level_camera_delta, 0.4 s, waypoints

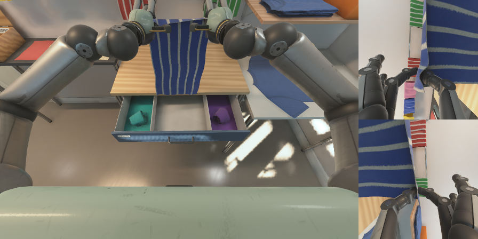R 99 212 564, -21 14 97, -2 -99 14, 0, tips 0 -8 143, 23 78 145, 0 4 143, -23 78 145. L -93 218 563, 21 15 97, 0 99 -15, 0, tips 0 7 142, 23 -78 145, 0 -5 144, -23 -78 145. Base. Head 0 57. Camera 1451, 0 84 54, 100 0 0

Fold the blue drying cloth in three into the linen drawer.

R500500500t500524485i500500500m500467476 L500500500500500500500t500478487i500499500m500535475r500499500 B500500500 E500499
